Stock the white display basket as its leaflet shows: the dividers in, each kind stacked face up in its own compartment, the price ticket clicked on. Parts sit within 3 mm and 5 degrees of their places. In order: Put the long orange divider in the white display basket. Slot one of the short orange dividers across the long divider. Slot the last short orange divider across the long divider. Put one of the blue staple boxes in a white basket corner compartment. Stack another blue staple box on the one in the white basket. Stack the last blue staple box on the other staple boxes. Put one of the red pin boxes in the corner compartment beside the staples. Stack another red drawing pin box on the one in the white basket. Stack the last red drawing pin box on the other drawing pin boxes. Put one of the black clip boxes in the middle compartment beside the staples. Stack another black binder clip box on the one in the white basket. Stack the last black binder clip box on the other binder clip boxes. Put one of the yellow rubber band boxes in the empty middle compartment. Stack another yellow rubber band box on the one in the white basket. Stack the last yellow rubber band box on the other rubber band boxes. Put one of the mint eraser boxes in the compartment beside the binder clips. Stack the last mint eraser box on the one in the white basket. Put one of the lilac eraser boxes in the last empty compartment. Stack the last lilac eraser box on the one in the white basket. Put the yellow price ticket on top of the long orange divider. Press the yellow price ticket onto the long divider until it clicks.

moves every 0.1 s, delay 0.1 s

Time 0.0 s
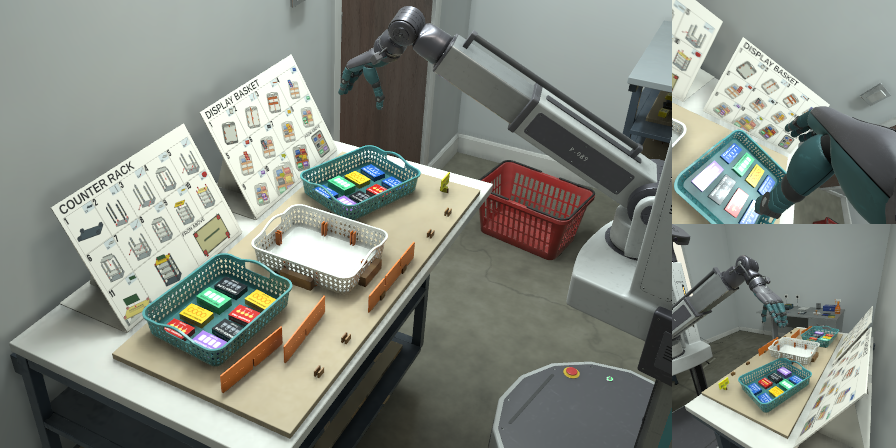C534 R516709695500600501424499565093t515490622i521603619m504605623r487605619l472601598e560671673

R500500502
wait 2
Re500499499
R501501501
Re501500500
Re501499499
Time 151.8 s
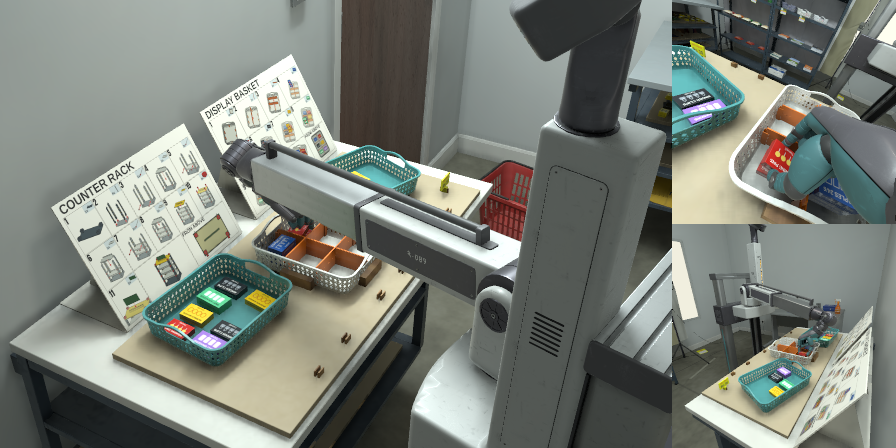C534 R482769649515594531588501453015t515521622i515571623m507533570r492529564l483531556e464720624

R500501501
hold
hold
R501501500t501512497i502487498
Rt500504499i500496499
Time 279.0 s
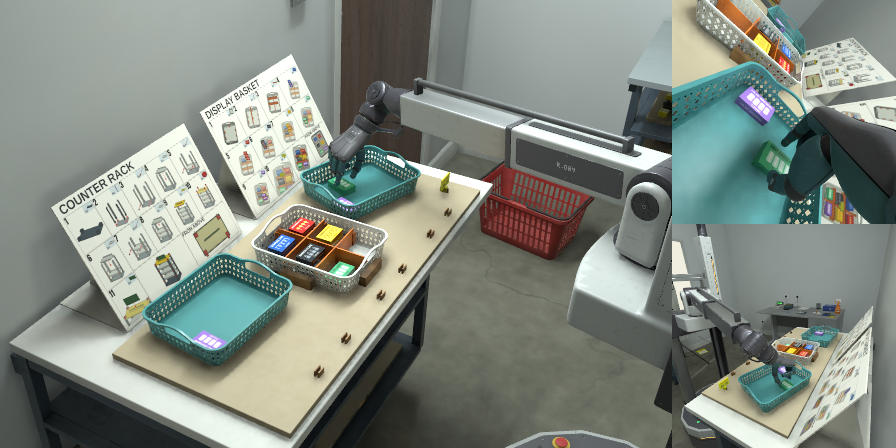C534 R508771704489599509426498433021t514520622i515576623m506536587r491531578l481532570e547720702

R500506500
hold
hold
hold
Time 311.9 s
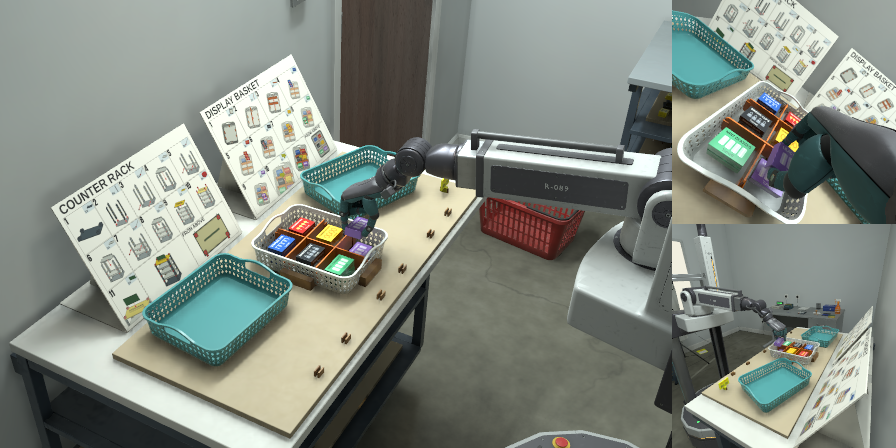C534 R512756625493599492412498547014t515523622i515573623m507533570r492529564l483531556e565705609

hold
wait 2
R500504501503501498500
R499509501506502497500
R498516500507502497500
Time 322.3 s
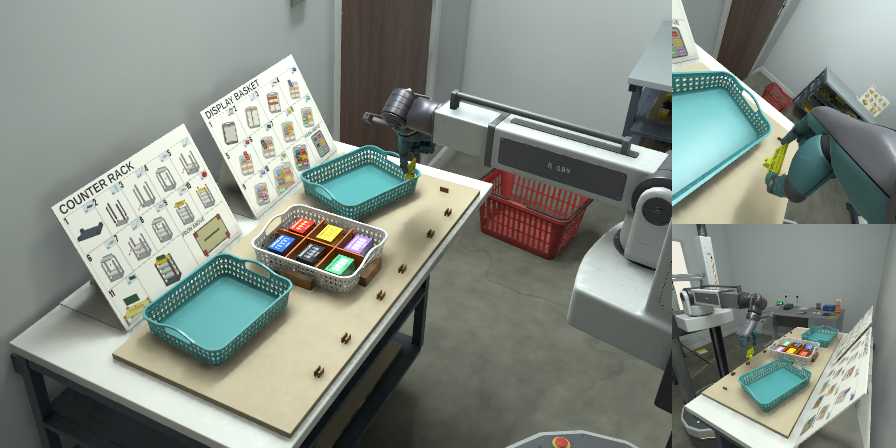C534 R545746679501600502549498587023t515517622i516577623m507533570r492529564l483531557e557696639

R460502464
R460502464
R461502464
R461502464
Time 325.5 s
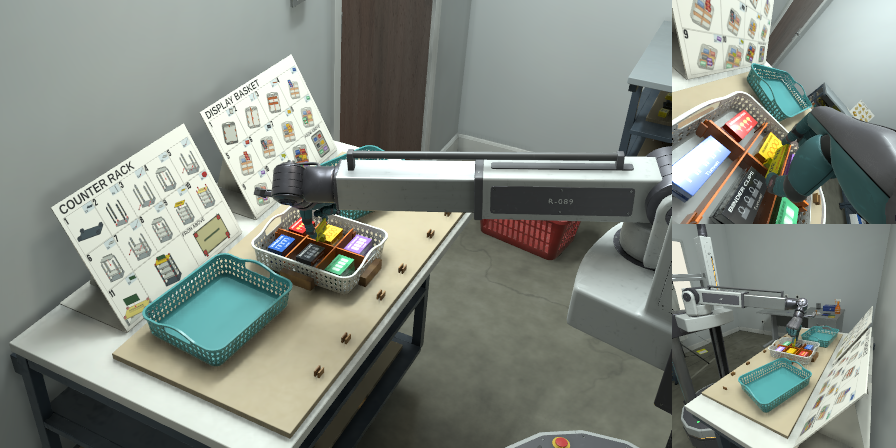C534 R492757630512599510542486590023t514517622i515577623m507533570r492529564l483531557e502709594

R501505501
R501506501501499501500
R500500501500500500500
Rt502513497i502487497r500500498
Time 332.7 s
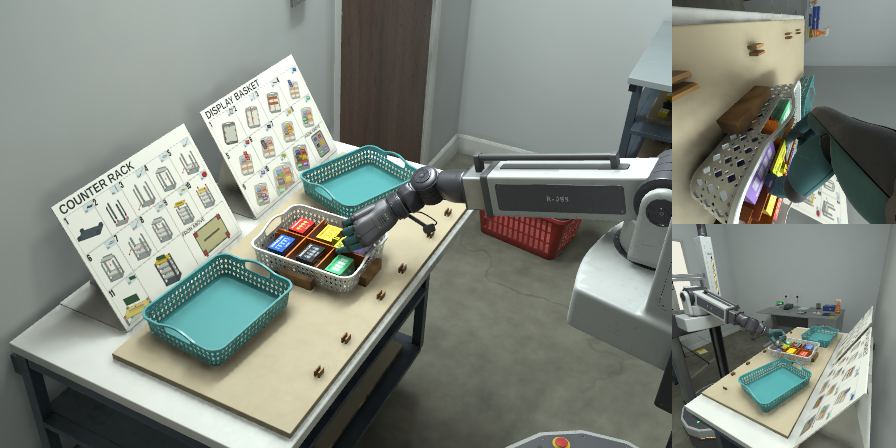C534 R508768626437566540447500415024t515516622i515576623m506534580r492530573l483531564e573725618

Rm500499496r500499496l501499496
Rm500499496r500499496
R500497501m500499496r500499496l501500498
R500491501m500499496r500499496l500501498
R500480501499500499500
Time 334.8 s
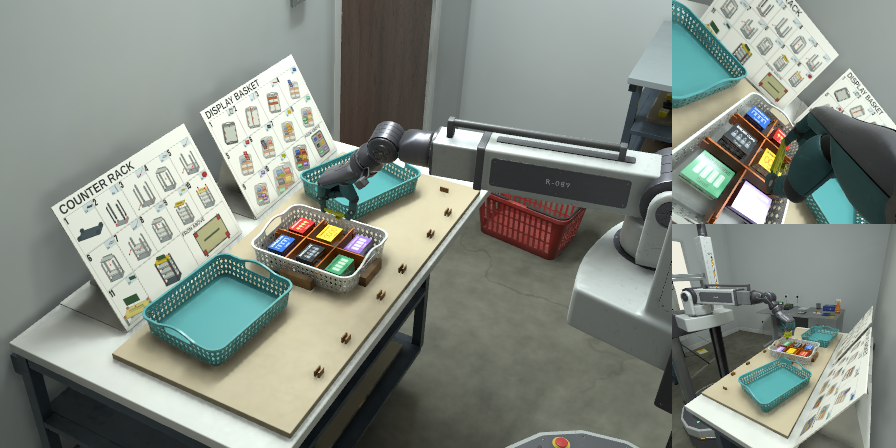C534 R501747628501600506411498545023t515516622i515576623m507532571r492528565l483531557e550697607

R497502504487539515500
R497502503489539517500
R497502502492539518500
R497503501495540519500
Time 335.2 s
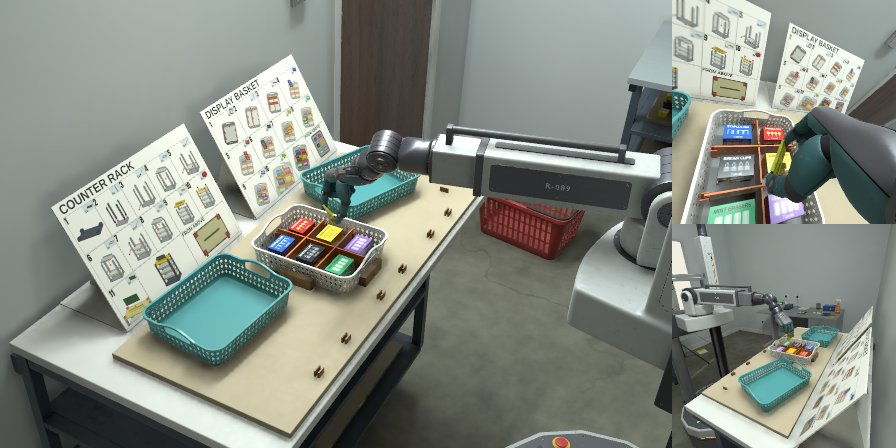C534 R498747629474596489458499591023t514516622i515576623m507532570r492529565l483531557e550700602

R496503500498540520500
R496504499501538520500
R496506499503536518500
R496512499504530514500
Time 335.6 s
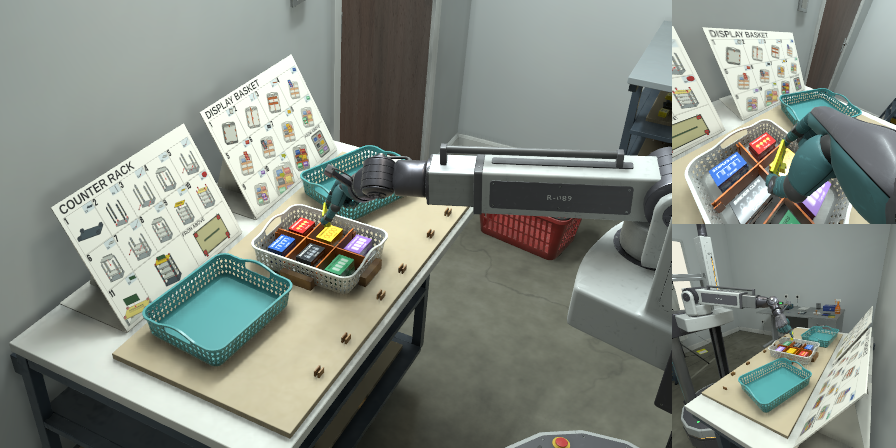C534 R496748629446584510516499599023t514516622i515576623m507532570r492529565l483531557e546706591

R496520500504521510500
R498522501502512506500
R499518501501505502500
R500510501t502514497i501486498l501500500
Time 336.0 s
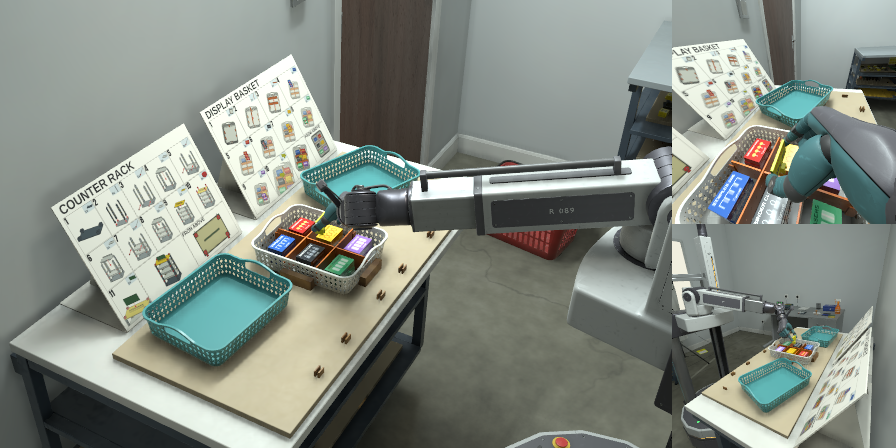C534 R494754629440573532546499589023t514516622i515576623m507532570r492529565l483531557e538717584

R500505501
R500501501499500499500
hold
hold
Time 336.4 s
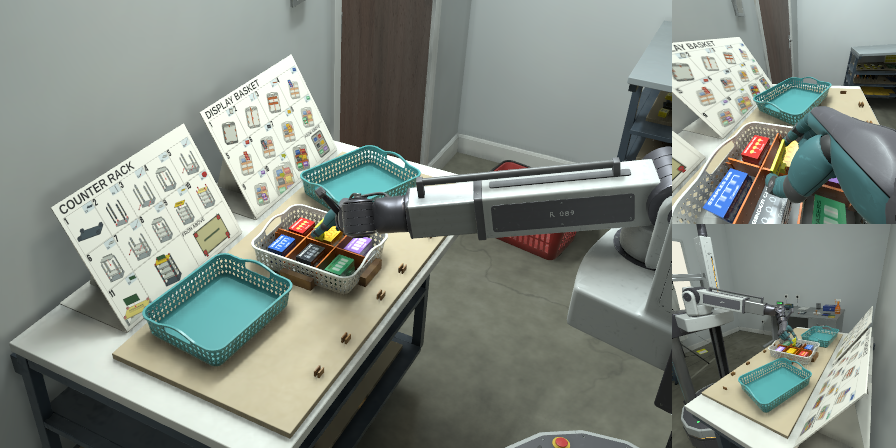C534 R494758629440573534548499588023t515516622i515575623m507532570r492529564l483531556e537719584

hold
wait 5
R500501501
R500502501
R500503501
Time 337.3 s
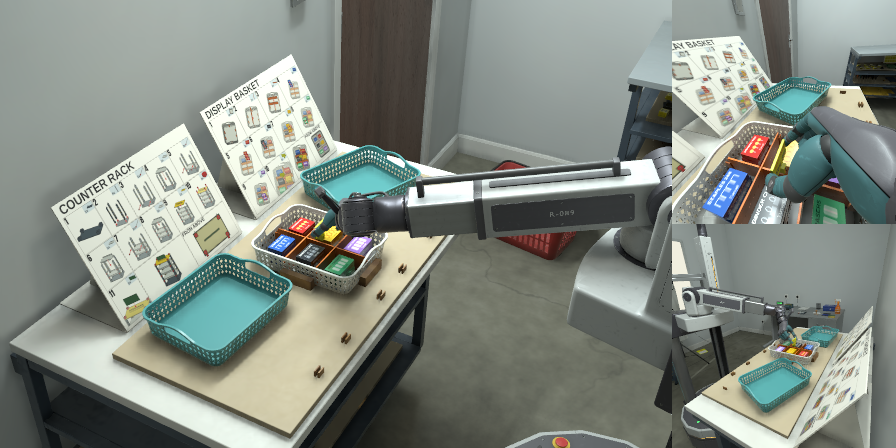C534 R494758629441573533548499588023t515516622i515575623m507532570r492529564l483531556e537719584

R500503501
R500503501
R500503501
R500502501
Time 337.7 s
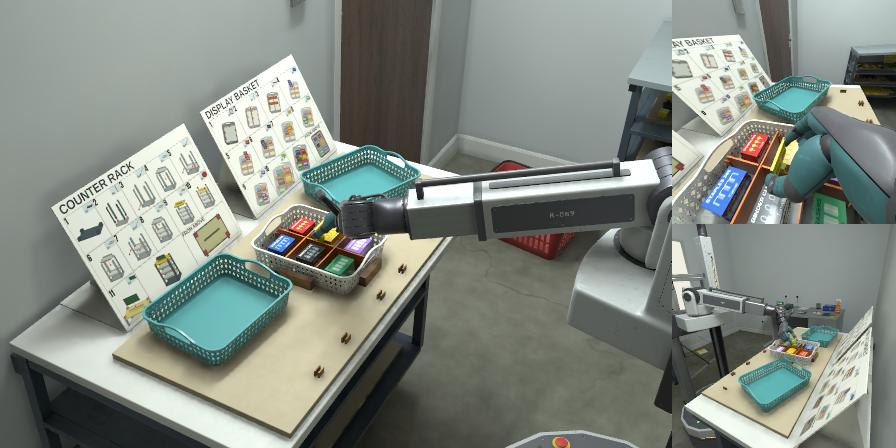C534 R494759629441573533548499588023t515516622i515575623m507532570r492529564l483531556e537720584

R500502501
R500502501
R500502501
hold
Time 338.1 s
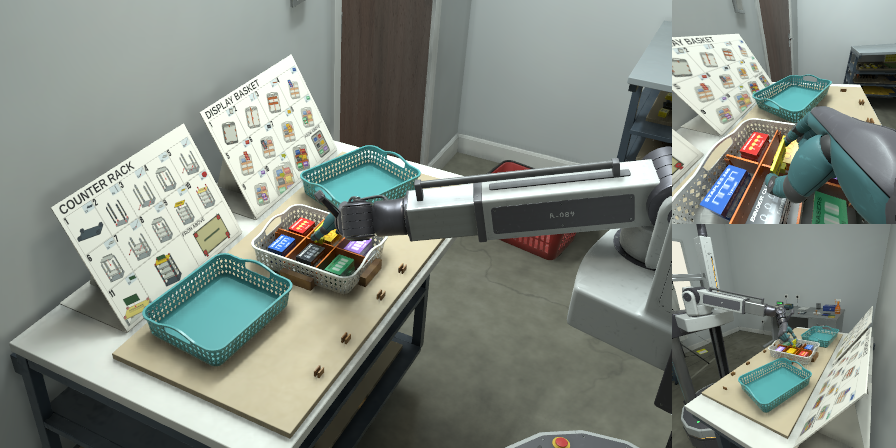C534 R494760629441573533548499588023t515516622i515575623m507532570r492529564l483531556e537721584

R500502502
R500502502
R500502501
R500503501
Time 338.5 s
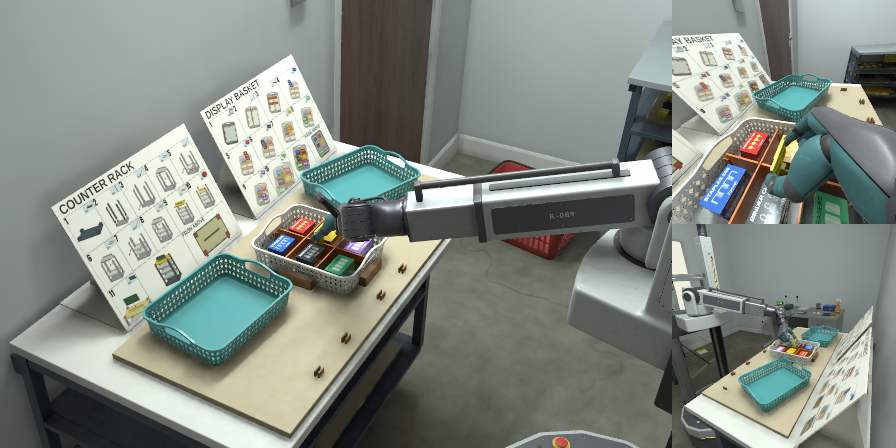C534 R494761629441573533548499588023t515516622i515575623m507532570r492529564l483531556e537721584

R500503501
R500503501
R500502501
R500502501
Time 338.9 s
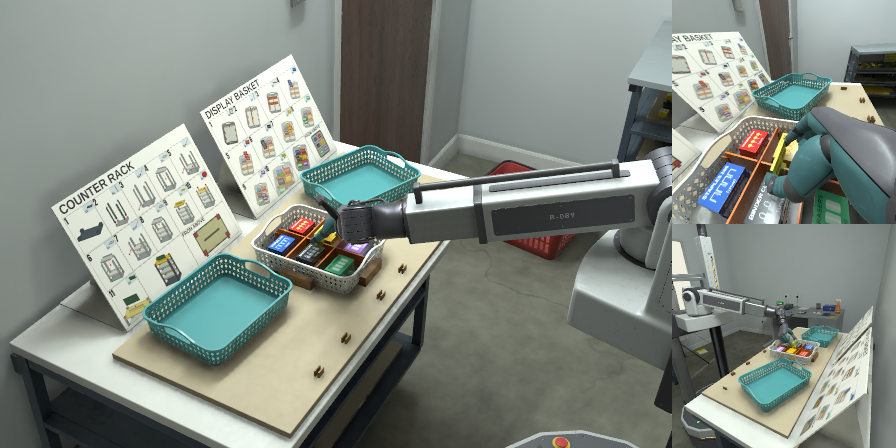C534 R494762629441573533548499588023t515516622i515575623m507532570r492529564l483531556e537723584

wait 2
Rt501512498i501489499
Rt500504500i500496500r500500499
Rt500499500i500501500r500500501
Rr499500500
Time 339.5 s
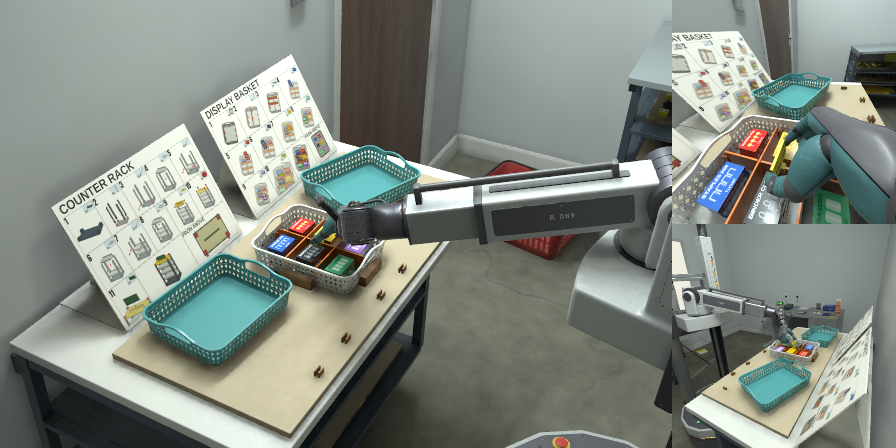C534 R494762629441573533548499588024t515515622i515576623m507532570r492529564l483531556e537723584

Rt500499500r500500499
Rt500499500i500501500r500500499
Rt500497500i500502500
Rt500494500i500507500m500501504r500500503l500500502
Rt500496500i500506500m500502509l499500505
Rt500499500m500503510r499501509l499501510
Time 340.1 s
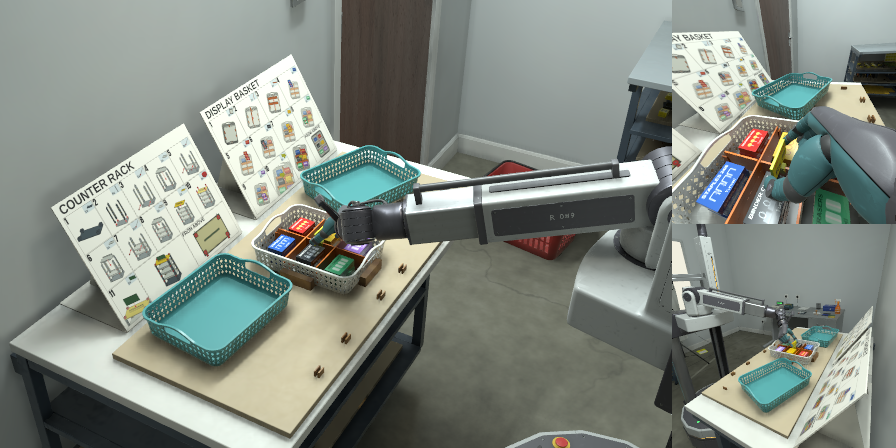C534 R494762629441573533548499588028t515512622i515579623m507532570r492529565l483531557e537723584

Rt500502500m500503509l499500506
Rm500501504r499501506l500500506
Rm500501503r500501503l500501506
Rm500501503r500502503
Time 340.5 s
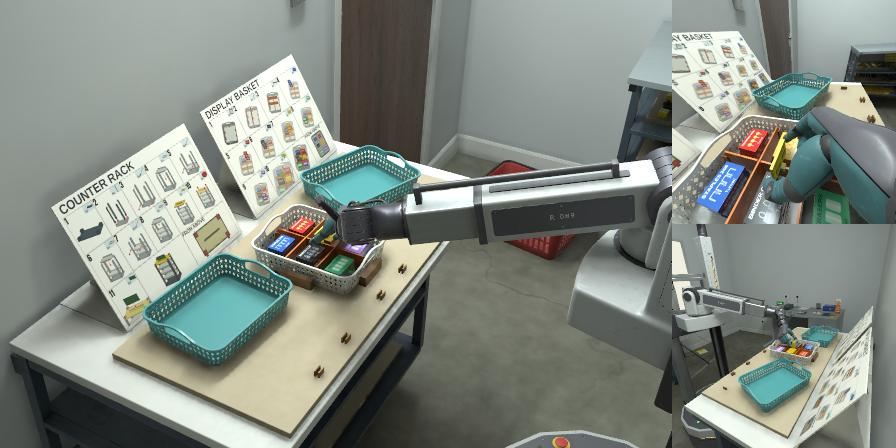C534 R494762629441573533548499588035t515510622i515584623m507535581r492530574l482531565e537723584

Rr500501502l500501502
R500499502m500501503l500501502
R500496502498500496500
R499491502495500490500
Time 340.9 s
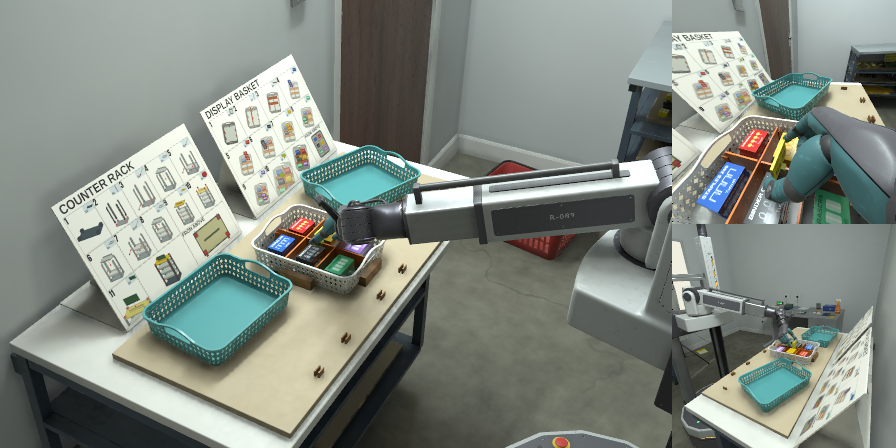C534 R494762629441574533548499588034t515511622i515584623m507536585r492531578l482532570e537723584

R498486502490500483500m500500501
R497481502487500478500
R494483499485500477500
R492487495484499479500
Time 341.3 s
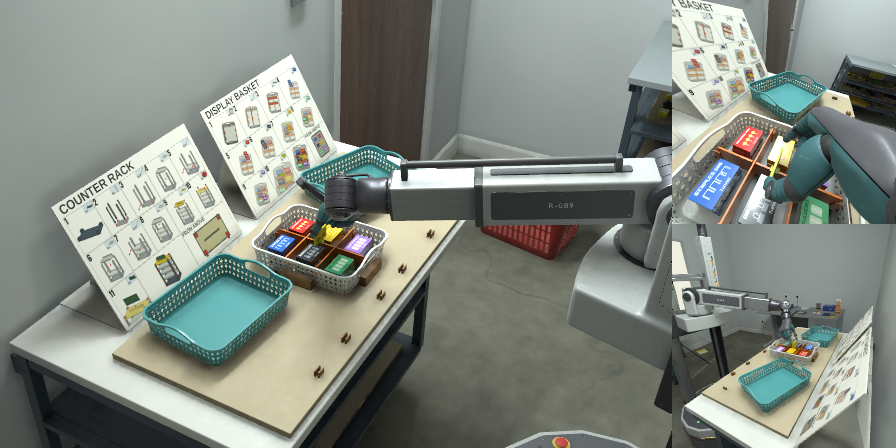C534 R494756629463591520548500588034t515511622i515584623m507536586r492531578l482532570e528712588

R488493489481498482500
R486497484479498484500
R488501486483498488500
R492502492490499493500
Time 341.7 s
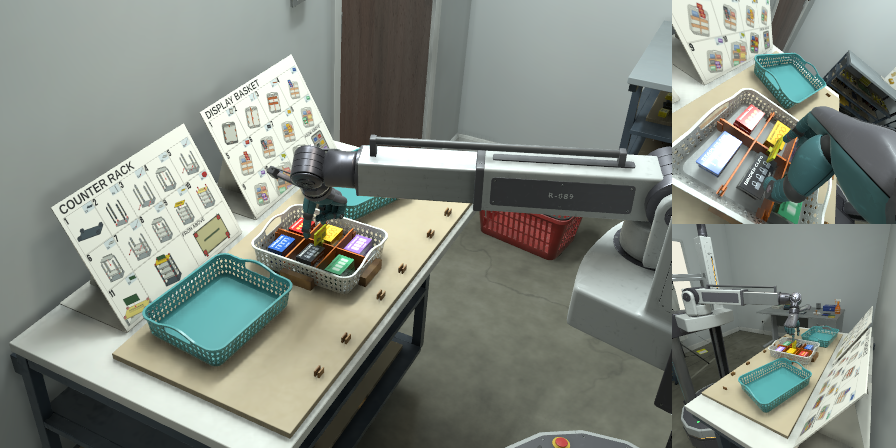C534 R490754623487599493547512587034t515511622i515584623m507536586r492531578l482532570e512701595

R497502497495500497500
hold
hold
R500500501
R500502501
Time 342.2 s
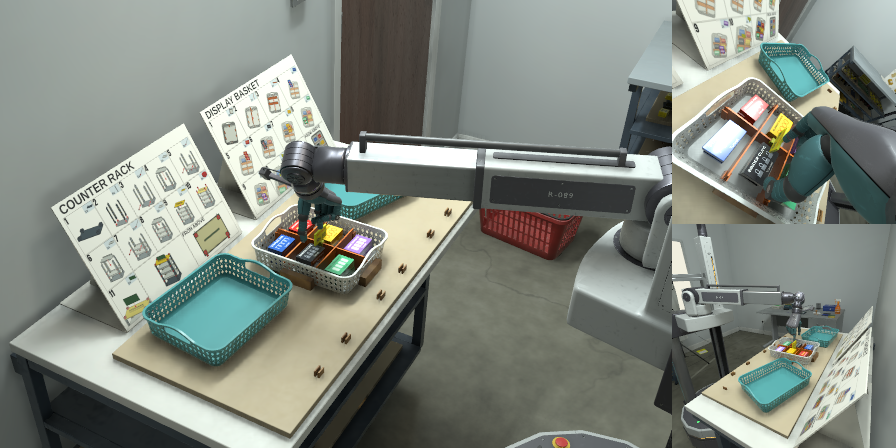C534 R488755621491599487548515587034t515511622i515584623m507536586r492531578l482532570e507700597

R500505501
R500506501
R500506501
R500508501
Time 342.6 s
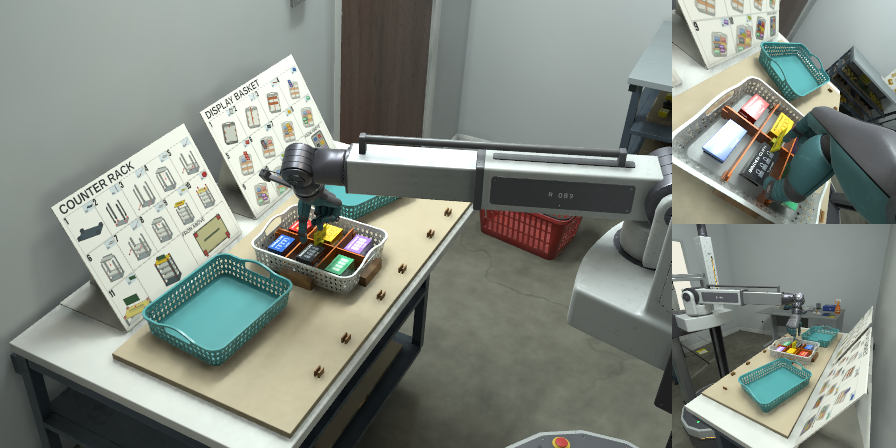C534 R489756621492599487548515587034t515511622i515584623m507536586r492531578l482532570e507701596

R499510501
R499501502500500500500i500499500
R500500501498500500500
hold
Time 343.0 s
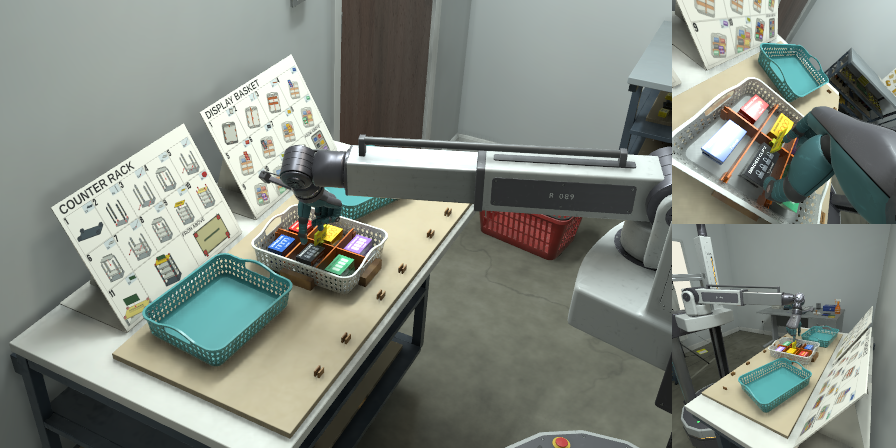C534 R489756621492599489548513587034t515511622i515584623m507536586r492531578l482532570e507702596

hold
R500501501
hold
hold
R500497500i500501500
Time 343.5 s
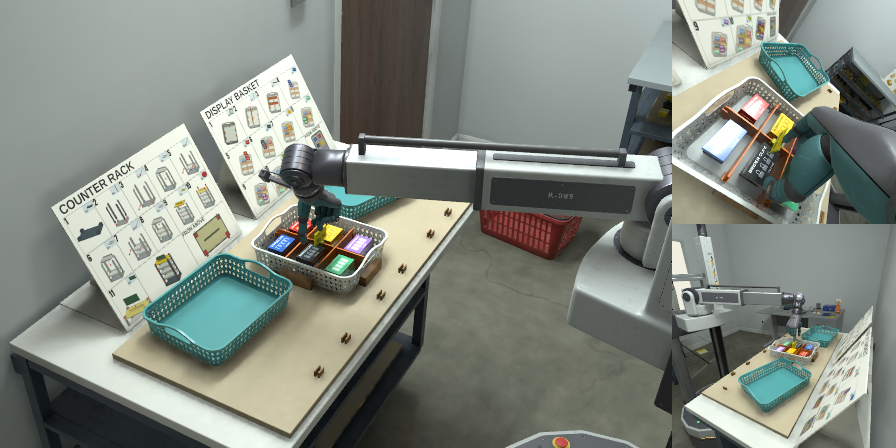C534 R488756621492599488548515587034t515511622i515584623m507536586r492531578l482532570e507702596

R500492500
R500481501
R501469502499499500500
R507461502501495500500i500499500
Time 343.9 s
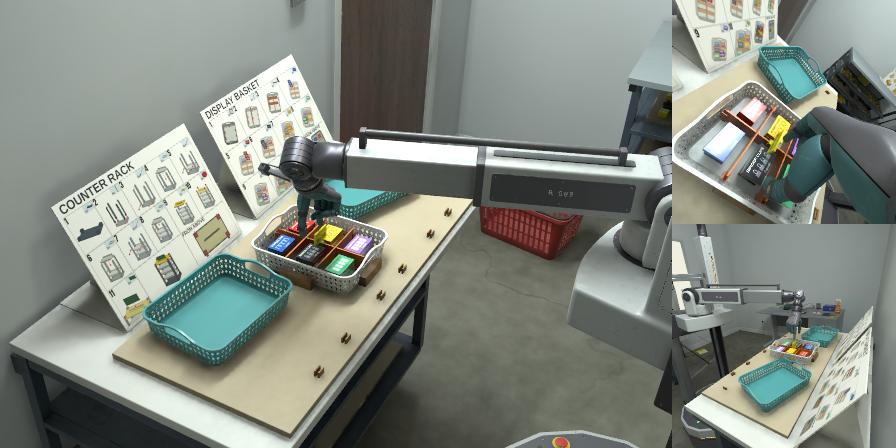C534 R488752621492599487548515587034t515511622i515585623m507536586r492531578l482532570e507698596

R515459502503489499500
R523464503505482498500
R528472503506477497500
R528480503507478498500
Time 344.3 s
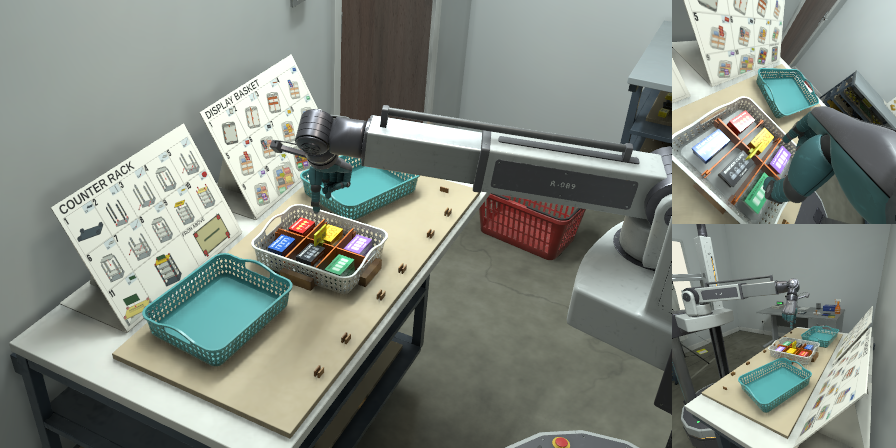C534 R494735621495599490533511594034t515511622i515584623m507536586r492531578l482532570e515685594

R524484502506482499500
R517489502504487499500
R510493502503492499500
R505497502502496500500
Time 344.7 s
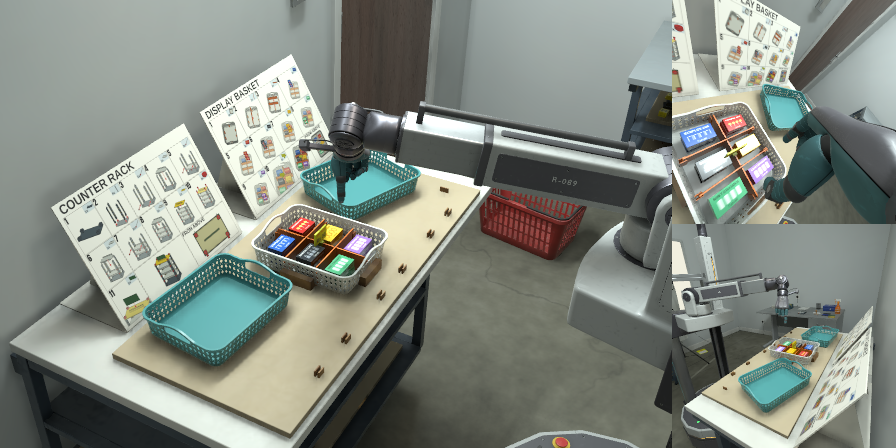C534 R505728622499600498505502600034t515511622i515584623m507536586r492531578l482532570e531680591

hold
hold
hold
hold
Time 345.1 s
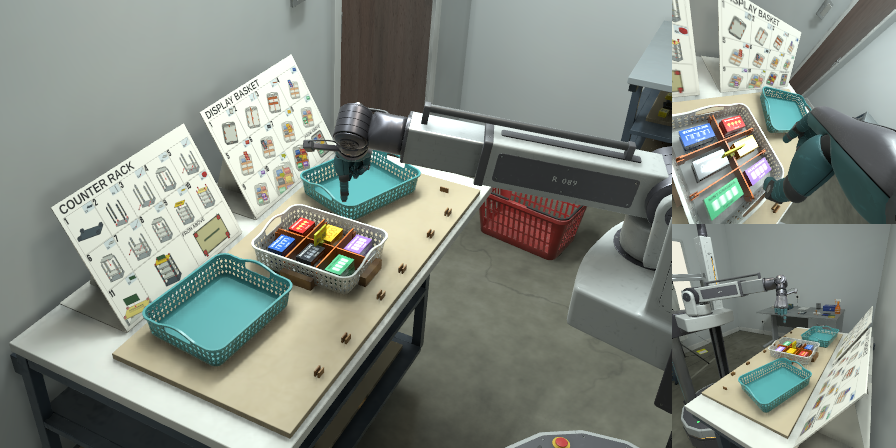C534 R506727622499600499503501600034t515511622i515584623m507536586r492531578l482532570e534680590

hold
hold
hold
hold
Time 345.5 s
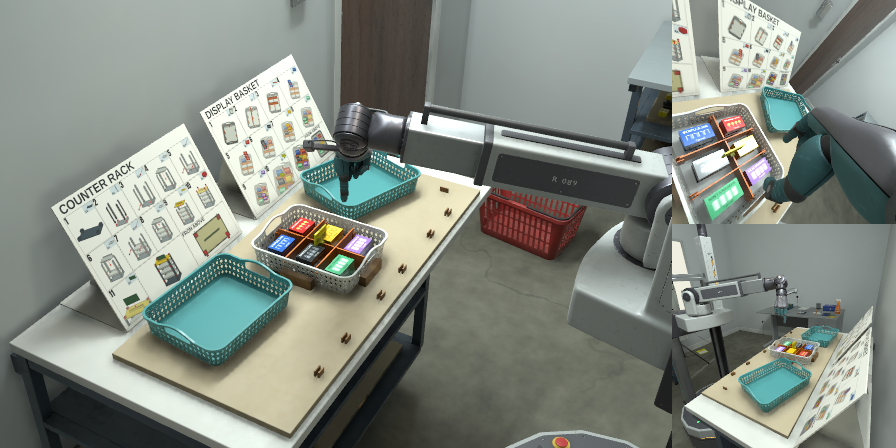C534 R506727622499600499503501600034t515511622i515584623m507536586r492531578l482532570e534680590

hold
hold
hold
hold
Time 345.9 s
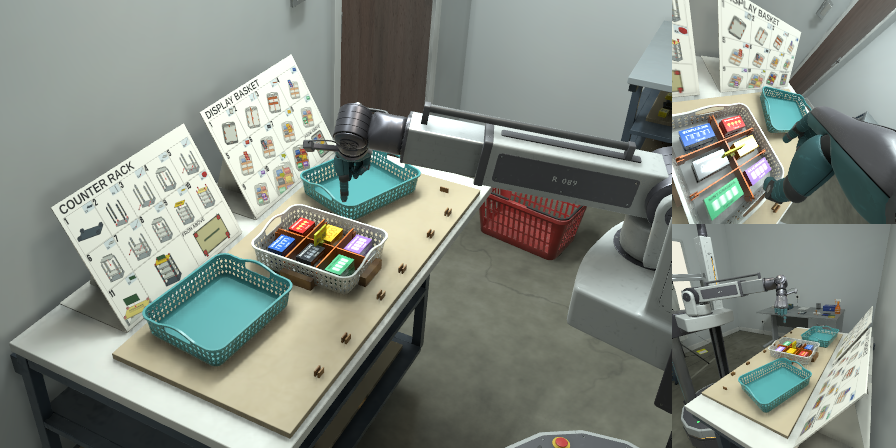C534 R506727622499600499503501600034t515511622i515584623m507536586r492531578l482532570e534680590

done
